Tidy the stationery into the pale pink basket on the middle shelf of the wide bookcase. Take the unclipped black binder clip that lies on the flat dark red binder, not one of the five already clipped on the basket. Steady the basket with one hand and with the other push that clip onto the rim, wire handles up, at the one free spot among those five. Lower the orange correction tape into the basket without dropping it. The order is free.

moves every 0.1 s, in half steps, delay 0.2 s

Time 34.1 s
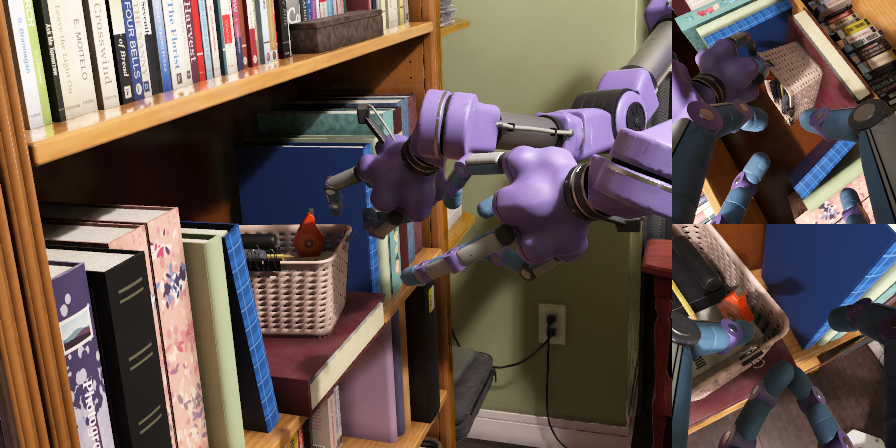C516 R506591574460563566590539517045t500448679i569500678m501512672r503497665 L536573499447537576548587491050t500535679i535500679m500465679r390500679

Rr504502496
Rm500495497r504502496
Rr504501496
Rm500496498r504501496
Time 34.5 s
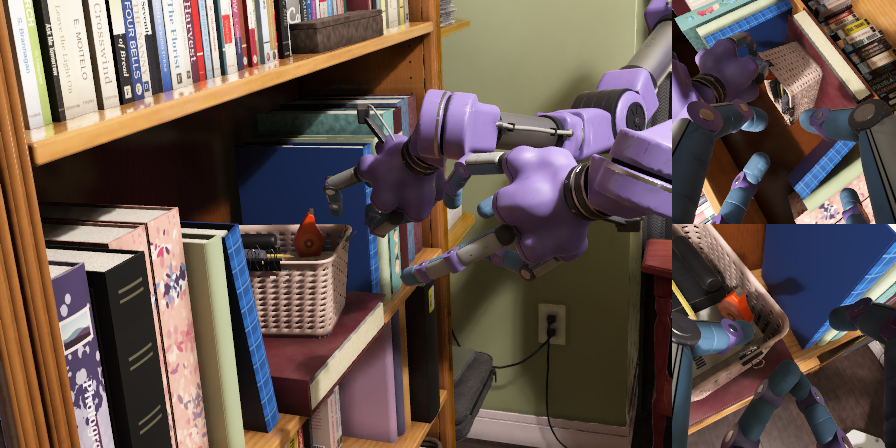C516 R506591574460563566590539517043t500448679i570500679m500511671r510499659 L536573499447537576548587491050t500535679i535500679m500465679r390500679

Rm500496498r504501496
Rm500496498r504501496
Rm500496498r504500496
Rm500496498r504500496
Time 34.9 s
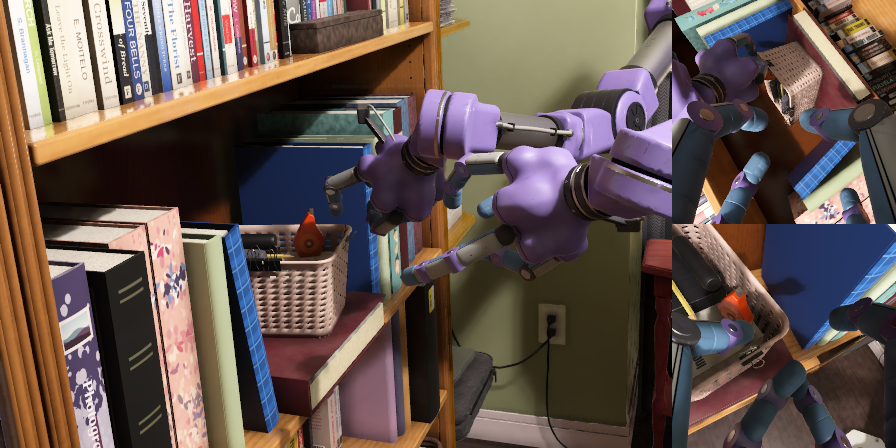C516 R506591574460563566590539517039t500448679i570500679m500507669r514500654 L536573499447537576548587491050t500535679i535500679m500465679r390500679

Rm500496498r504500495
Rm500496497r504500495
Rm500496497r504500495
Rm500496498r503500495
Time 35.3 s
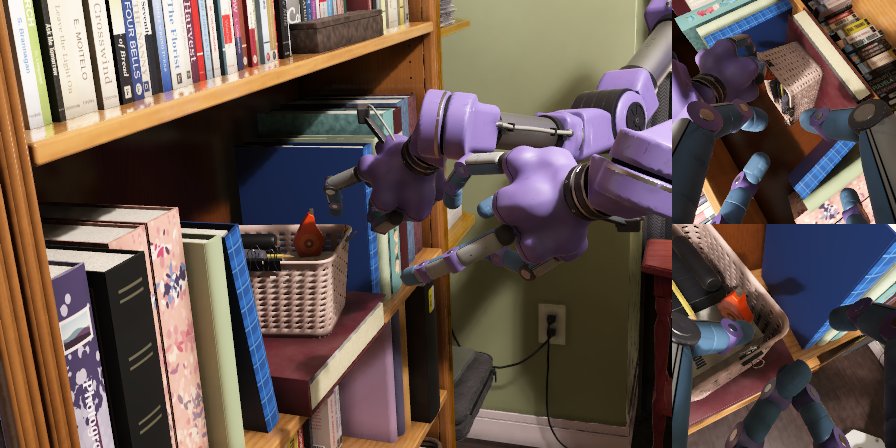C516 R506591574460563566590539517035t500448679i570500679m500502667r519500649 L536573499447537576548587491050t500535679i535500679m500465679r390500679

Rr503500495
Rm500497498r503500495
Rm500496498r503500495
Rr503500495
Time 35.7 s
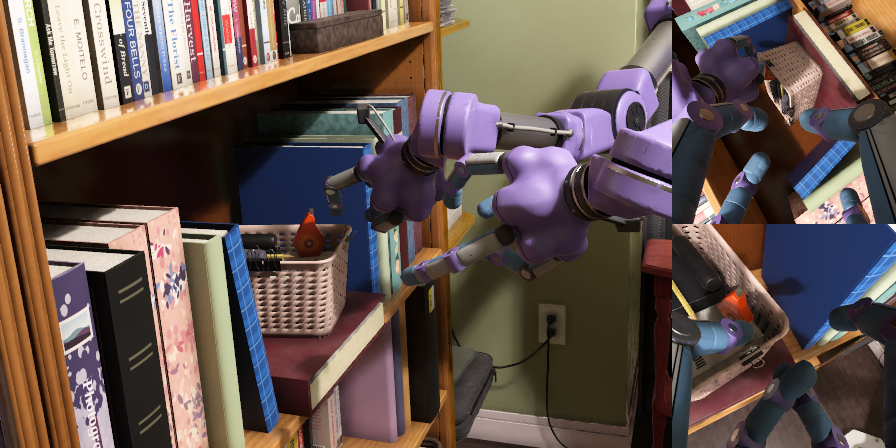C516 R506591574460563566590539517031t500448679i570500679m500499665r523500643 L536573499447537576548587491050t500535679i535500679m500465679r390500679

Rm500497498
Rm500496497r501500497
Rm500496497
Rr501500497
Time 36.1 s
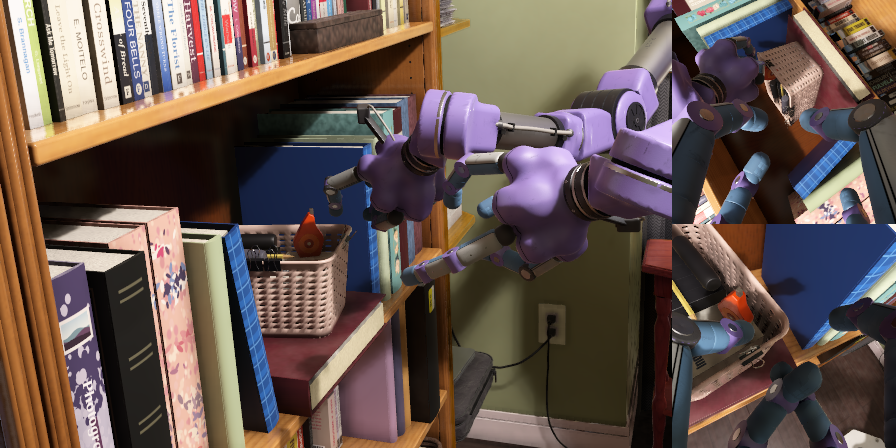C516 R506591574460563566590539517027t500448679i570500679m500494663r526500637 L536573499447537576548587491050t500535679i535500679m500465679r390500679

Rm500496497
Rr500500498
Rm500496497r500500498
hold
Rr500501498
hold
Rr500501498
Rm500498498r500500498
hold
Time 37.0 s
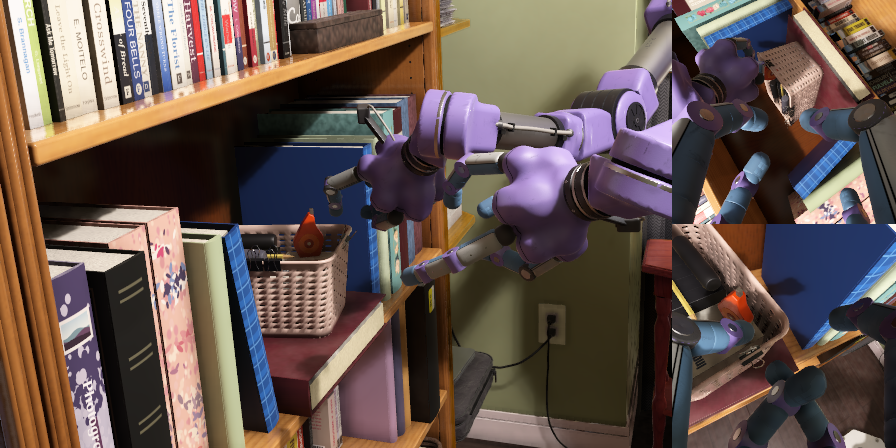C516 R506591574460563566590539517022t500448679i570500679m500489659r528500628 L536573499447537576548587491050t500535679i535500679m500465679r390500679

Rr500500498
hold
Rr500500498
hold
Rr500500498
hold
Rr500500498
hold
Rr500500498
hold
Rr500500498
hold
Rr500500498
hold
Rr500500498
hold
Rr500500498
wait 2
R500502500501500503500r500500498
R500504500502500508500
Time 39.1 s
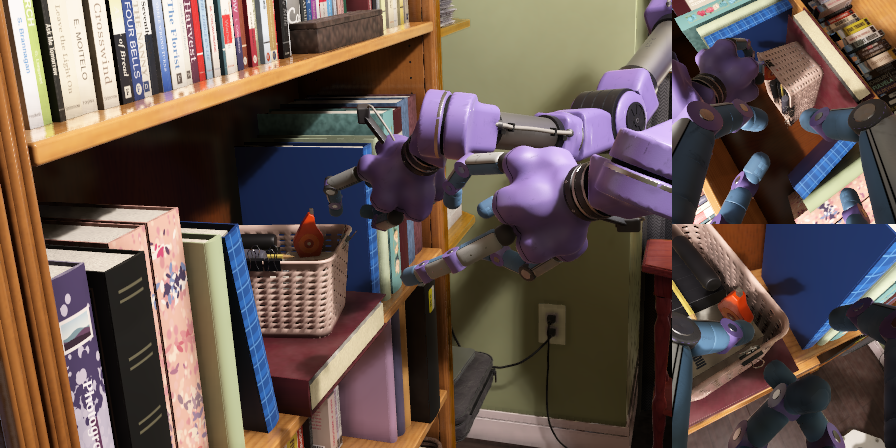C516 R506591574460563566590539517021t500448679i570500679m500489658r527500620 L536573499447537576548587491050t500535679i535500679m500465679r390500679

R500508500503502514500
R498512499503502521500r499500498
R498514499504502527500
R500518500505502529500
